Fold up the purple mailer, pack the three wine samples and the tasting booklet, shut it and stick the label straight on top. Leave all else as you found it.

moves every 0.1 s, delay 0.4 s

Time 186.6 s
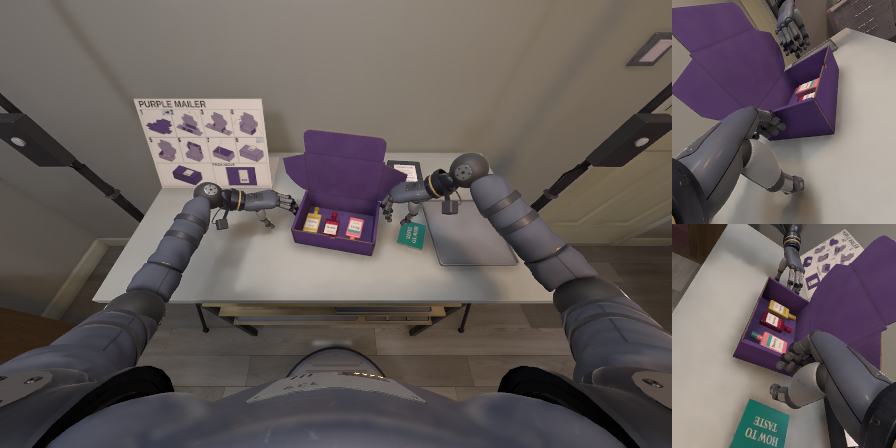C555 R542628345496600494407498538023t515525625i521560626m504565625r488566622l472591609e609598277 L456646358538592504413537469077t515499625i521407625m504407625r488406621l472405607e404611274 E500554

Rt500505500m500495500r500494500
Ri500501500m500498500r500497500l500496501
R506502501t500493500i500516501m500510500r500512501l501480501
R516505502501499499500t500484500i500522501m500515500r499518501l501486500
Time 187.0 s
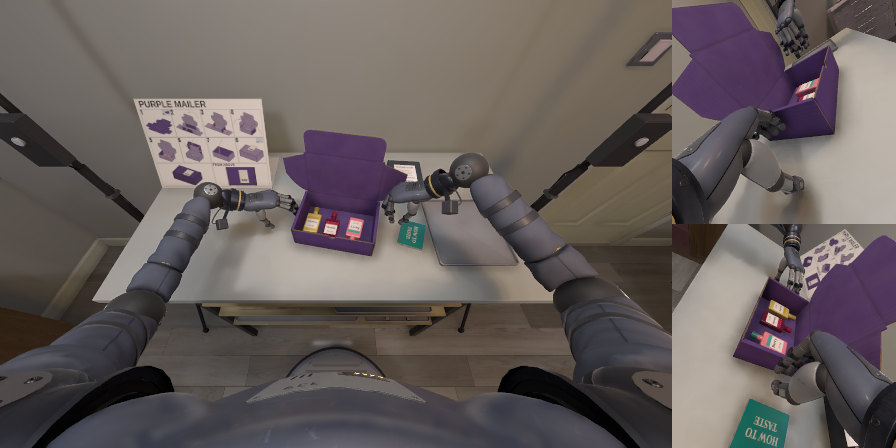C555 R542628345496600494407498538010t515531625i521553626m504559625r488560622l472591609e609598277 L456646358538592504413537469077t515499625i521407625m504407625r488406621l472405607e404611274 E500554

R523507503502498499500t500476500i500528500m500525500r500526499l500502499
R524507504502498499500t500474500i500525500m500526500r500526499l500518498
R524508504502498499500t500473499i500531499m500528500r501523500l499522496
R522509503t500480499i500523499m500521500r500517499l500515495
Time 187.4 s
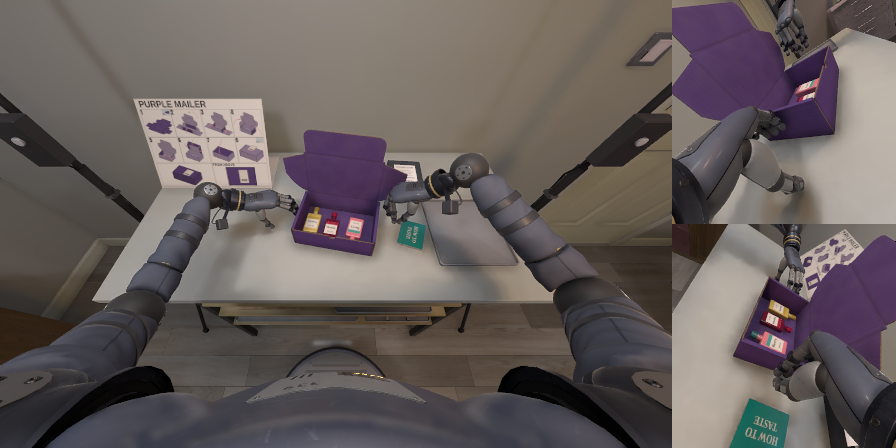C555 R543628345496600494407498538005t515534625i521552626m504557625r488557622l472583610e610598277 L456646358538592504413537469077t515499625i521407625m504407625r488406621l472405607e404611274 E500554

R519511503501499499500r500512499l500508496
R515514502501499499500
R510517501
R506520501
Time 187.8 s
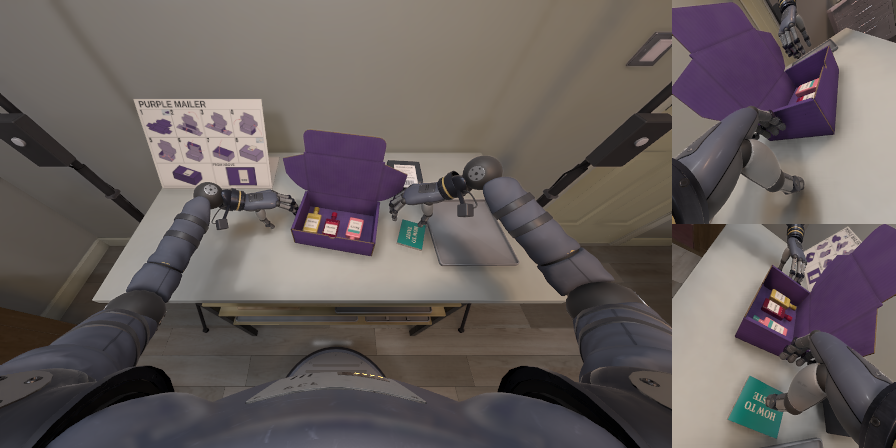C555 R553632347497600497406499535068t515504625i521587627m504589626r487590622l472593608e613597274 L456646358538592504413537469077t515499624i521407625m504407625r488406621l472405607e404611274 E500554

R502523500
R500524500
R500518500501500500500
R500508500
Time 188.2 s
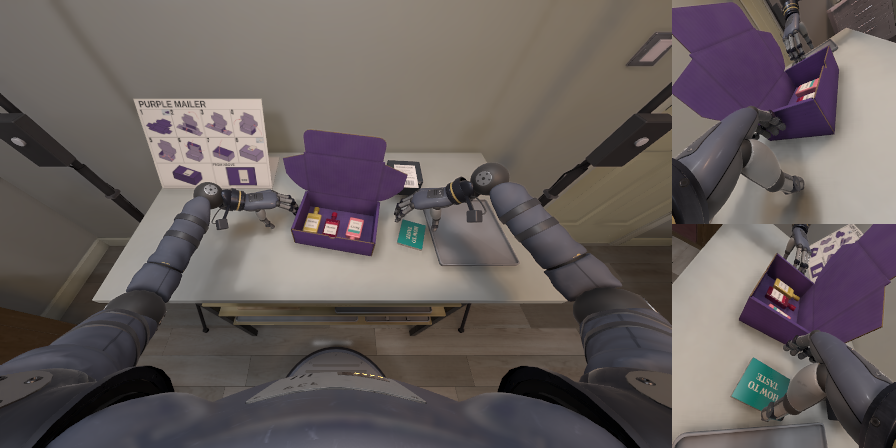C555 R560637348498600498406499534093t515493624i521601625m504601626r487601621l473597606e614597271 L456646358538592504413537469077t515499624i521407625m504407625r488406621l472405607e404611274 E500554

hold
hold
hold
hold
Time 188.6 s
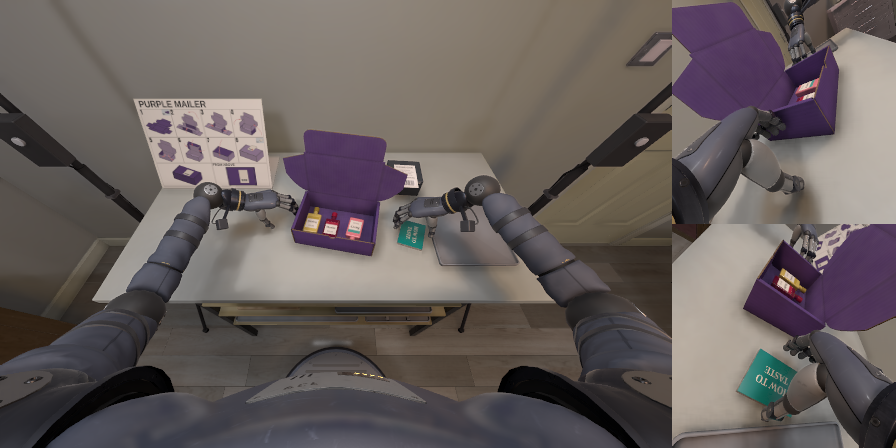C555 R560647348498600499406499534093t515493624i521601625m504601626r487602621l473597606e612600270 L456646358538592504413537469077t515499624i521407625m504407625r488406621l472405607e404611274 E500554

hold
R500499500
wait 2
R500501500
R500505500
R500510500
R500513500
R500512500
